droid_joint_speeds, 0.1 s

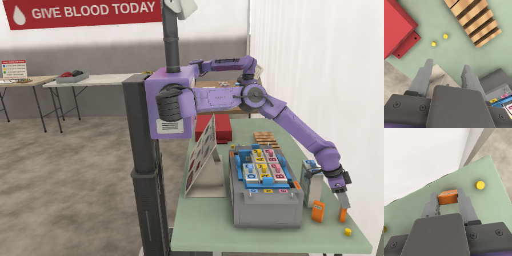R joints 96 -14 -27 54 46 -29 7, 702 -269 87, 40 -11 -91, -28 -96 0, 35. L joints 123 85 64 117 -46 -116 111, 421 379 316, 0 0 -100, 64 -77 0, 54. Torso joints 780. Base. Camera 215 -1118 724, -8 93 -36, 100 7 -5

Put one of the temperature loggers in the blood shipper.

[0.43, -0.06, 0.12, 0.41, 0.00, -0.03, -0.12, 0.74, 0.00, 0.00, 0.00, 0.00, 0.00, 0.00, 0.00, 0.43, 0.000, 0.000, 0.000, 0.00]
